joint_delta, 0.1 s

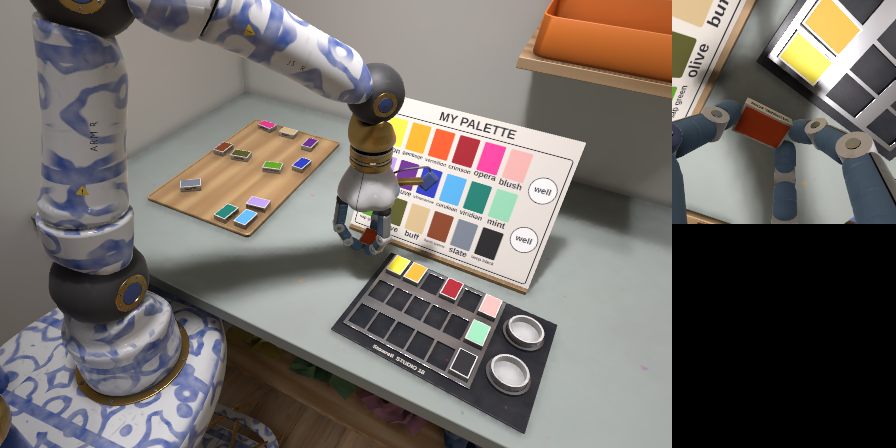R joints 4 9 -44 114 7 58 131, 325 -268 54, 0 -3 -100, -100 5 0, 30, tips 0 -45 147, 10 7 147, -10 7 146. Torso joints 372. Base. Camera -199 -407 540, 72 26 -64, 37 -93 4

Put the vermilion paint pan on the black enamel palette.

R580571486434555515424485t500507499i499496499m502495498 B500500500
